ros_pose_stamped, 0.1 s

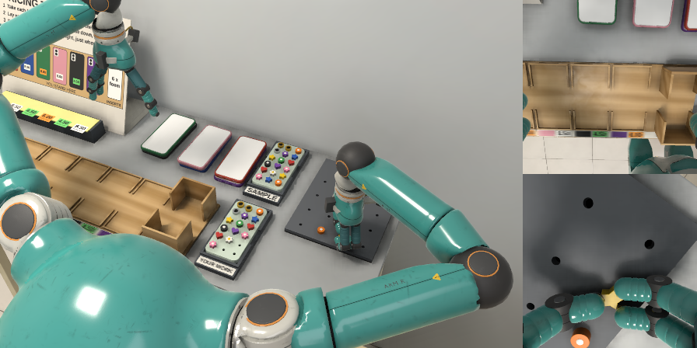R 469 -228 15, 4 3 -100, -80 -59 -5, 6, tips 0 -13 129, 12 11 131, -12 11 130. L 427 266 245, 0 0 -100, 0 -100 0, 126, tips 0 75 145, 12 -74 147, -12 -74 147. Base. Camera -287 -416 928, 65 33 -69, 45 -89 0
right_pose: {position: {x: 0.4689, y: -0.2280, z: 0.0149}, orientation: {x: -0.893, y: 0.450, z: -0.012, w: 0.023}}
right_gripper: {position: 0.0065}
right_thumb: {thumb_x: 0.0000, thumb_y: -0.0126, thumb_z: 0.1291}
right_index: {index_x: 0.0115, index_y: 0.0113, index_z: 0.1308}
right_middle: {middle_x: -0.0115, middle_y: 0.0106, middle_z: 0.1302}
left_pose: {position: {x: 0.4268, y: 0.2661, z: 0.2453}, orientation: {x: 1.000, y: 0.001, z: 0.000, w: 0.000}}
left_gripper: {position: 0.1261}
left_thumb: {thumb_x: 0.0000, thumb_y: 0.0751, thumb_z: 0.1454}
left_index: {index_x: 0.0115, index_y: -0.0741, index_z: 0.1465}
left_middle: {middle_x: -0.0115, middle_y: -0.0741, middle_z: 0.1465}
base: {forward: 0.0000, left: 0.0000, turn_left: 0.000}

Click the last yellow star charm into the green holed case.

right_pose: {position: {x: 0.4689, y: -0.2280, z: 0.0229}, orientation: {x: -0.893, y: 0.450, z: -0.012, w: 0.023}}
right_gripper: {position: 0.0028}
right_thumb: {thumb_x: 0.0000, thumb_y: -0.0107, thumb_z: 0.1282}
right_index: {index_x: 0.0115, index_y: 0.0098, index_z: 0.1302}
right_middle: {middle_x: -0.0115, middle_y: 0.0087, middle_z: 0.1292}
base: {forward: 0.0001, left: 0.0002, turn_left: 0.000}
